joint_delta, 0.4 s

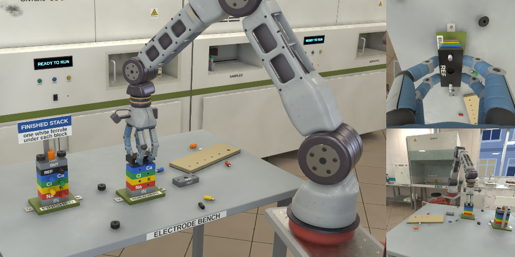R joints 44 29 103 1 48 25, 676 -378 130, 0 2 -100, 35 -94 -2, 34, tips 18 -24 146, 18 26 146, -18 25 146, -18 -25 146. Torso joints 398. Base. Camera 900 1036 699, -24 -91 -32, -97 25 3

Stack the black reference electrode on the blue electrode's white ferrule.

R500508505500486500485t500518493i500476491m500476491r500524491 B500500500
